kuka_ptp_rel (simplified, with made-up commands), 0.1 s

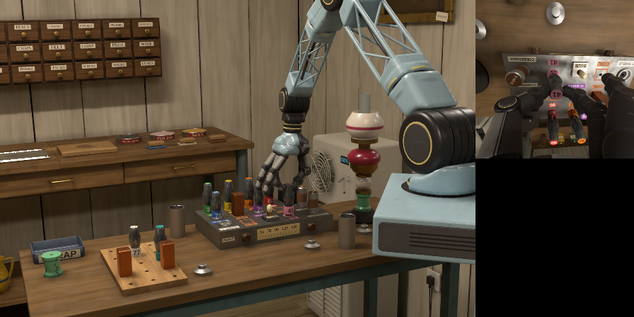R joints 47 43 -4 97 10 41 -98, 532 -520 161, 6 5 -100, 76 65 7, 19, tips 0 -20 174, 30 95 176, 0 22 177, -30 95 176. Torso joints 563. Base. Camera 44 1346 669, 33 -92 -21, -94 -33 -3

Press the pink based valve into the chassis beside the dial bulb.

PTP_REL {A1 0.07, A2 0.40, A3 0.06, A4 -0.11, A5 0.01, A6 -0.25, A7 -0.05}
GRIP(4.1)
